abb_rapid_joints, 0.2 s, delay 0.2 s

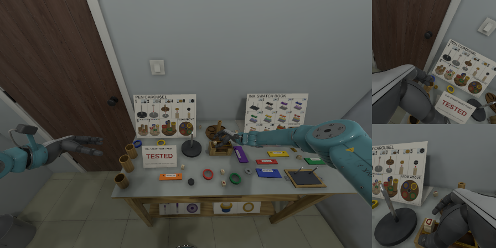R joints 85 29 -139 57 55 21 106, 610 -189 97, 1 69 -72, 100 -2 -1, 34, tips 15 13 125, 15 80 125, 6 44 74. L joints -7 49 23 133 64 -71 84, 415 304 304, 30 -79 -53, -78 -53 34, 96, tips 15 12 123, 21 -106 124, 4 -106 125. Torso joints 409. Base. Camera 122 -2 654, 76 -2 -65, -2 -100 0
T_ROB_R: MoveAbsJ [84.6,29.1,-139.1,56.9,55.3,20.8,105.9], vmax, fine, tool0;
T_ROB_R: g_MoveTo 34.0;
T_ROB_R: Set_thumb [15.4,12.7,124.6];
T_ROB_R: Set_index [15.1,79.9,125.1];
T_ROB_R: Set_middle [6.5,43.6,73.8];
T_ROB_L: MoveAbsJ [-7.1,48.6,23.3,132.6,64.0,-71.3,84.4], vmax, fine, tool0;
T_ROB_L: g_MoveTo 96.0;
T_ROB_L: Set_thumb [15.1,11.9,123.1];
T_ROB_L: Set_index [21.2,-105.6,124.3];
T_ROB_L: Set_middle [4.1,-106.2,125.3];
Set_torso [408.6];
Set_base [0.0,0.0,0.0];

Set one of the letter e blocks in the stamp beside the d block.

T_ROB_R: MoveAbsJ [84.8,29.0,-139.3,56.7,55.3,20.9,106.3], vmax, fine, tool0;
T_ROB_R: g_MoveTo 34.2;
T_ROB_R: Set_thumb [15.5,12.6,124.6];
T_ROB_R: Set_index [15.1,80.4,125.5];
T_ROB_R: Set_middle [6.5,43.7,74.0];
T_ROB_L: g_MoveTo 92.1;
T_ROB_L: Set_index [18.2,-105.6,124.3];
T_ROB_L: Set_middle [4.1,-75.1,117.8];
Set_base [-0.1,-0.1,0.0];
